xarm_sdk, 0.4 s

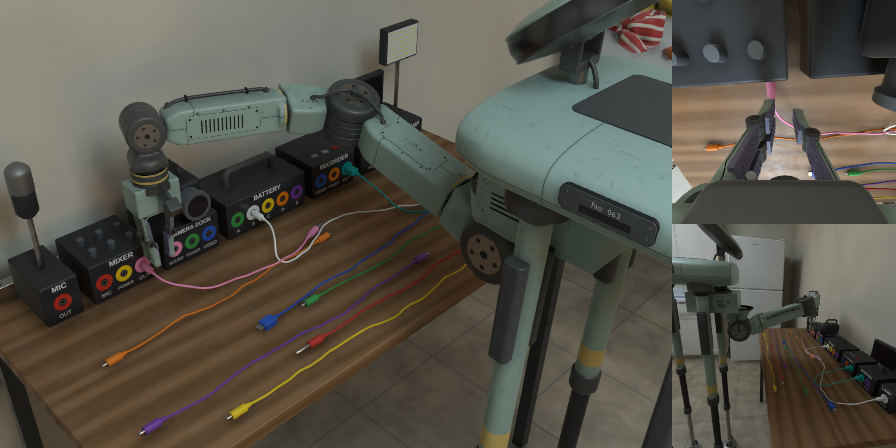R 717 354 91, 0 0 -100, -5 -100 0, 23. Base. Camera -337 893 905, 61 -57 -55, -68 -74 0
arm.set_servo_cartesian([716.9, 354.2, 91.3, -179.8, -0.1, -3.1])
arm.set_gripper_position(161)
base.move(0.0, 0.0, 0.0)

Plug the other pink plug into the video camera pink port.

arm.set_servo_cartesian([694.0, 271.1, 101.6, -179.7, 0.1, -19.2])
arm.set_gripper_position(238)
